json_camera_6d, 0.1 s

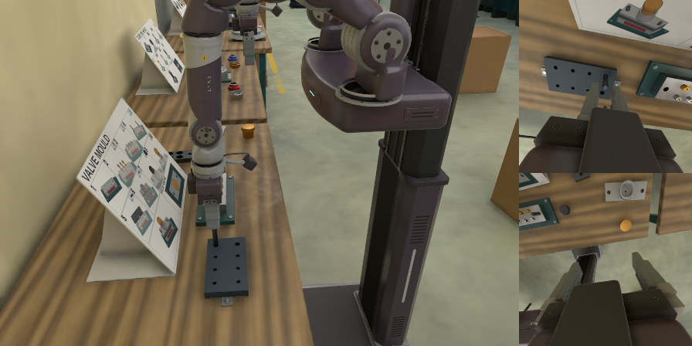R -33 -358 1271, 2 86 51, -8 -51 86, 94. L -104 103 928, 1 86 51, -7 -51 86, 26. Base. Camera 658, -2 -86 -51
{"right": {"position": [-0.033, -0.358, 1.271], "rotation": [-0.997, 0.056, -0.058, -0.078, -0.507, 0.858], "gripper": 0.094}, "left": {"position": [-0.104, 0.103, 0.928], "rotation": [-0.998, 0.046, -0.049, -0.065, -0.509, 0.858], "gripper": 0.026}, "base": [0.000, 0.000, 0.000]}

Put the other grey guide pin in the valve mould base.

{"right": {"position": [-0.033, -0.358, 1.271], "rotation": [-0.997, 0.056, -0.057, -0.078, -0.508, 0.858], "gripper": 0.094}, "left": {"position": [-0.103, 0.104, 0.930], "rotation": [-0.998, 0.045, -0.050, -0.066, -0.508, 0.859], "gripper": 0.026}, "base": [0.000, 0.000, 0.000]}
